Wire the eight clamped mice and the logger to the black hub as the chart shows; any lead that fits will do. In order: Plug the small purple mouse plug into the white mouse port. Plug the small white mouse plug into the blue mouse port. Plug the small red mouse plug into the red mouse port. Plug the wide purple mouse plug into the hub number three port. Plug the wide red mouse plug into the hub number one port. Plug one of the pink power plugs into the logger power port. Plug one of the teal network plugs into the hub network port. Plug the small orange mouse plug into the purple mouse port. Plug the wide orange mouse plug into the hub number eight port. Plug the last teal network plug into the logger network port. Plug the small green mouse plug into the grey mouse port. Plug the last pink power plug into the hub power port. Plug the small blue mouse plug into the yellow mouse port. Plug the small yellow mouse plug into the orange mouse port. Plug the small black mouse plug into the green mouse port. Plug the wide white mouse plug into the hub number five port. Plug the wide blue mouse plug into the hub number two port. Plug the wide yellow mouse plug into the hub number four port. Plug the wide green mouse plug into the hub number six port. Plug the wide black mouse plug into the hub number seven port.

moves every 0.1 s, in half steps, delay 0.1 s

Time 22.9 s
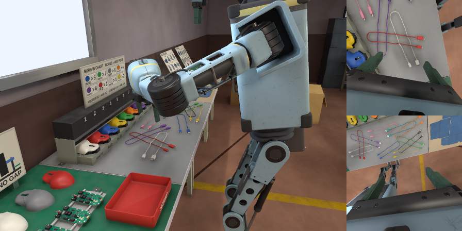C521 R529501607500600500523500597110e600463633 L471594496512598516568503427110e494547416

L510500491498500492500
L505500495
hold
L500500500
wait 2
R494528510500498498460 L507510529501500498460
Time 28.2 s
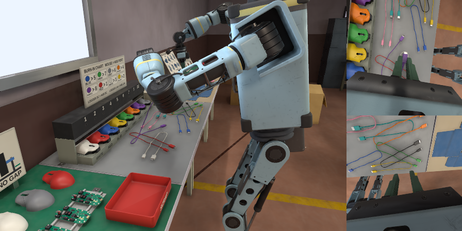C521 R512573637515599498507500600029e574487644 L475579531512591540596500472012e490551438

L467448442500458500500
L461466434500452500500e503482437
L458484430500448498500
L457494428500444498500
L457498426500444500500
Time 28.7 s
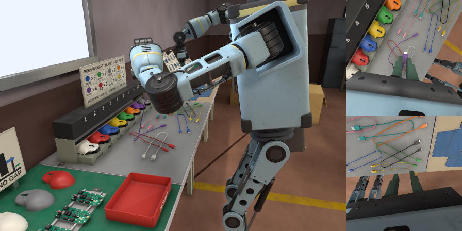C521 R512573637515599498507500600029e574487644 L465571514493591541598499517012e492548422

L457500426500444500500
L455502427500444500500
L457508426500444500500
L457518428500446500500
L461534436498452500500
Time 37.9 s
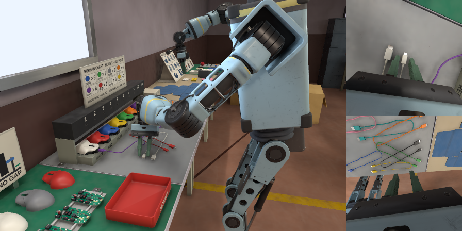C521 R512573637515599498507500600029e574487644 L465631479495591458401500512026e505572435

L500500500500500500474
hold
hold
hold
L500484500500502500500
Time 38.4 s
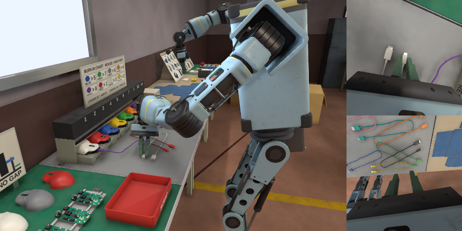C521 R512573637515599498507500600029e574487644 L465631479495591458401500512012e505572435

L500454502
L492438517500520500500
L481444540500554500500
L473460558500578500500e471468509
L471478567500588500500e471468509
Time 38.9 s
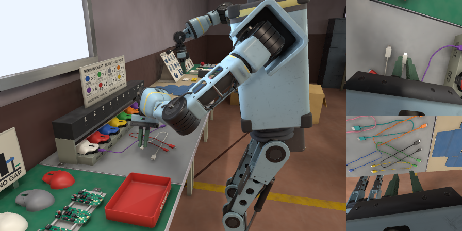C521 R512573637515599498507500600029e574487644 L462619485484591461407500538012e500567435

L470490569500590500500e477470506
L471492567500590500500e480474501
L470490567500590502500e481472497
L471494567500592500500e482472494
L466494570502592500500e483472498
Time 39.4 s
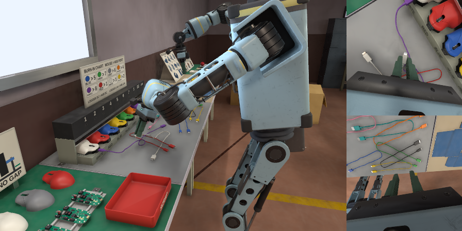C521 R512573637515599499507500600029e574487644 L454616503460591485466500594012e495559436

L460498570502590500500e484472504
L453506557500570502500
L446516538500538502500
L457520519
L479510507502502500500
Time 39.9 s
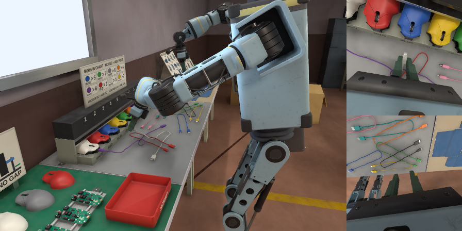C521 R512573637515599498507500600029e574487644 L442618517459591510524500597012e492555441

hold
hold
hold
L488508501
L476514502
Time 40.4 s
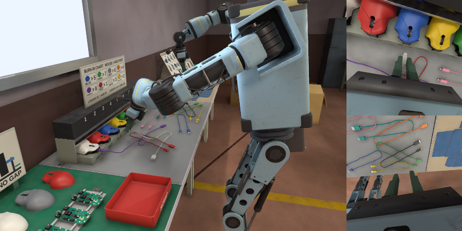C521 R512573637515599499507500600029e574487644 L441619517459590511525500597012e492555441

L474510502
L478504503500498500500
L484502504
L487506505
L481502505
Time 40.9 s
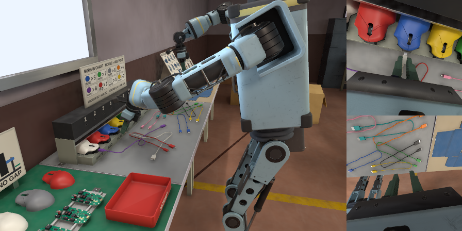C521 R512573637515599499507500600029e574487644 L436621518459591510524500597012e492555445

L476500504
L482500502
L492500500500500502500
hold
hold
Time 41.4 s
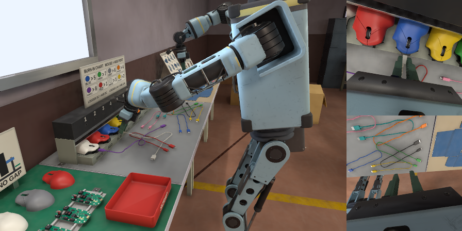C521 R512573637515599499507500600029e574487644 L434621519460591510524500597012e492555447

L496500499
hold
L500500500500500500500
hold
hold
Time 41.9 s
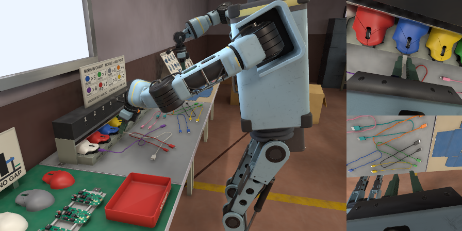C521 R512573637515599498507500600029e574487644 L434621519460591510524500597012e492555447

hold
L498500500500500500514
hold
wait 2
L502500500
L512480497500502502500
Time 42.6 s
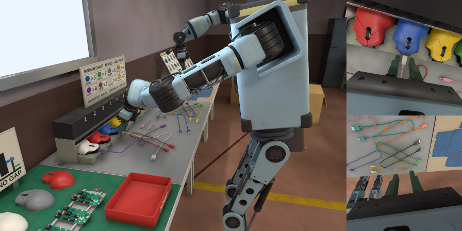C521 R512573637515599498507500600029e574487644 L433621519460591510524500597026e492555447

L523456492500508502500
L532454486500534500500
L542472479498564500500
L546490476498582500500e500478419
L544498479500586498500
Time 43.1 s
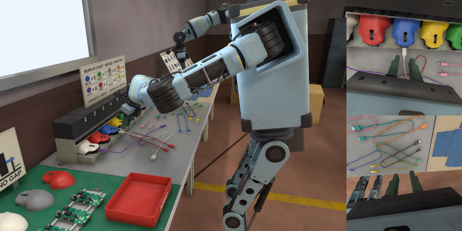C521 R512573637515599498507501600029e574487644 L442613516464591522554501584026e491551431

L540500480500588498500
L542502479500588500500
L542502479502588500500
L540502480500586500500
L538502480500586500500
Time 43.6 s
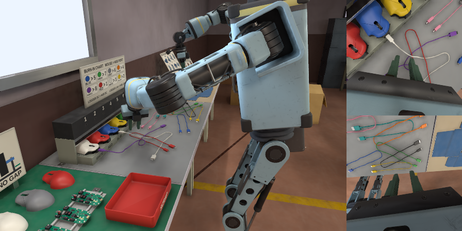C521 R512573637515599498507500600029e574487644 L453613510492591541598500519026e492547420

L540502480500588500500
L540502480500588500500
L542502479500588500500e490492519
L542502479500588500500
L542500479500588500500
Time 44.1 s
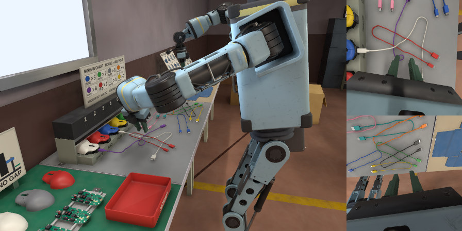C521 R512573637515599499507500600029e574487644 L464613504524591534582500443026e491545422

L542502479498588500500
L540502480498588500500
L540502480500588500500e487490532
L542502479500588500500e489488530
L542502479500586500500e492492527
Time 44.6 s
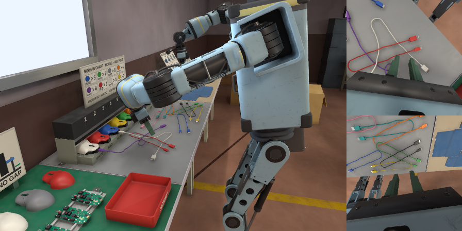C521 R512573637515599499507500600029e574487644 L475614498542591506514500401026e488544430

L543502481500586500500e494494524
L542504479500586500500e493494522
L540506480500584500500e495494520
L529520484500564500500
L518534491500538500500
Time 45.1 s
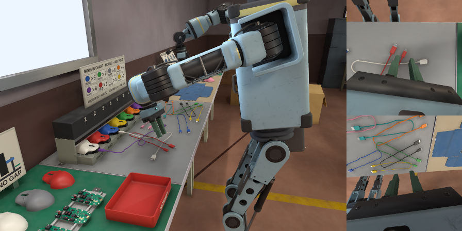C521 R512573637515599498507500600029e574487644 L486615493534591475441500420026e487543436

L509530496500516500500
L501512498
L498500500500500500500
hold
L500502500
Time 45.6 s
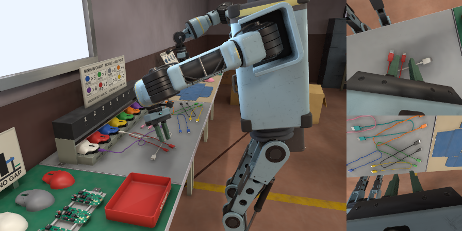C521 R512573637515599498507500600029e574487644 L487619492531591471432500427026e487545437

L498516499
L498536499500502500500
L500546500
L500546500
L498536499
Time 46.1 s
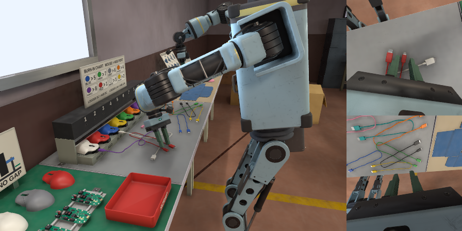C521 R512573637515599498507500600029e574487644 L487628492531591471431500428026e489549439

L500526500
L500514500
L500508500500502502500
hold
L500508500500500500500
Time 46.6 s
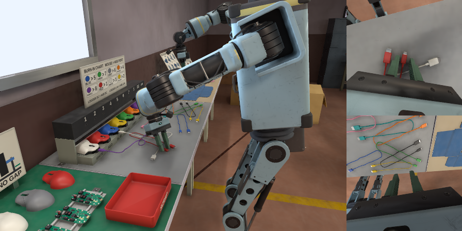C521 R512573637515599498507500600029e574487644 L487631492530591470430500428026e490550440

hold
L500508500500500500475
hold
hold
hold
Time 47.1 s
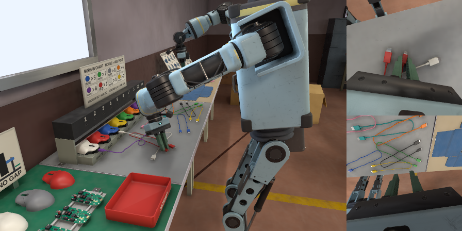C521 R512573637515599498507500600029e574487644 L487631492530590470430500428012e490550440

L501506498
L500484498
L500454498500496500500
L487438499500470500500e489468472
L475446500500438500500e495474464
L467466500500418500500e502488458
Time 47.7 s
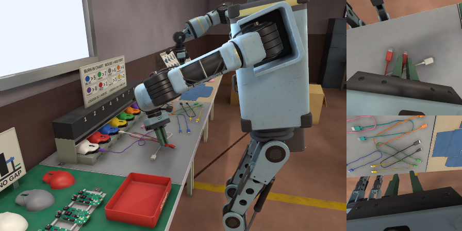C521 R512573637515599498507500600029e574487644 L485622492534591475442499419012e488545435

L463482501502410500500e507498455
L465494501501410498500
L463494499500410500500
L465494499500412500500
L465494501502412500500
